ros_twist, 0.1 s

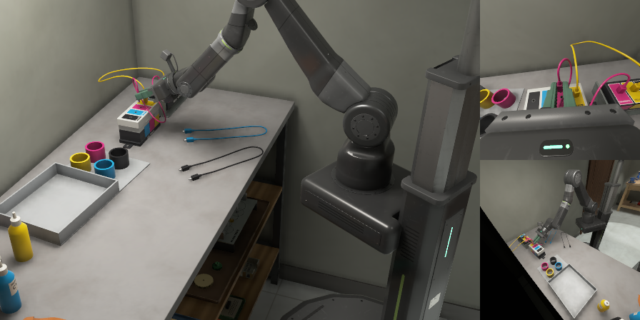R 727 248 970, 80 39 -45, 44 -90 0, 11. Base. Camera -735 1158 1810, 63 -57 -53, -67 -75 1

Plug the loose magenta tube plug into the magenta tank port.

twist: {linear: {x: 0.009, y: 0.024, z: -0.024}, angular: {x: 0.00, y: 0.00, z: -0.04}}
gripper: {position: 0.000}
cmd_vel: {linear: {x: 0.000, y: 0.000}, angular: {z: 0.00}}
